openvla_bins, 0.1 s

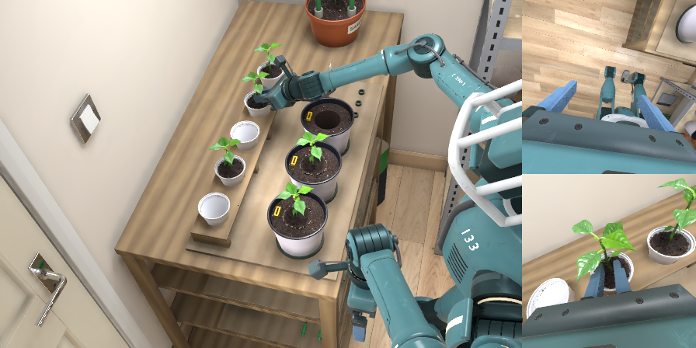R 0 -226 1661, -64 3 77, 54 -69 48, 18. L 192 241 1050, 11 62 78, 29 -77 57, 110. Base. Camera 2111, -11 -62 -78

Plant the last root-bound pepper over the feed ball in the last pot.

125 128 131 128 128 128 41 128 128 128 128 128 128 255 128 128 128
